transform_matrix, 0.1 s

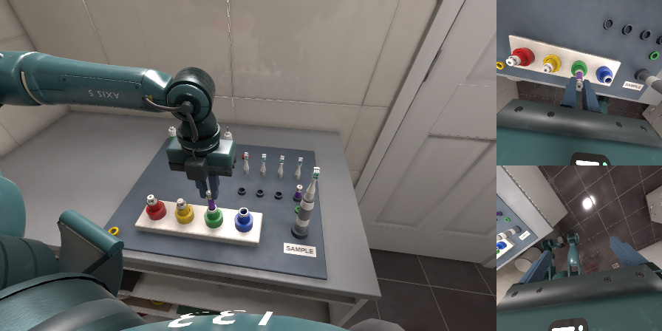R 395 -271 341, 0 0 -100, 0 -100 0, 110. L 335 258 133, 0 0 -100, 34 -94 0, 13. Base. Head 29 42. Camera 103 40 485, 65 36 -67, 48 -88 0
right matrix: 1.000 0.000 0.000 0.395 0.000 -1.000 0.000 -0.271 0.000 0.000 -1.000 0.341; gripper: 0.110
left matrix: 0.940 0.341 0.004 0.335 0.341 -0.940 -0.001 0.258 0.003 0.002 -1.000 0.133; gripper: 0.013
base: 0.000 0.000 0.000
head: 0.500 0.736

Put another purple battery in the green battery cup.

left matrix: 0.940 0.341 0.005 0.335 0.341 -0.940 -0.002 0.258 0.004 0.004 -1.000 0.118; gripper: 0.000
head: 0.498 0.736
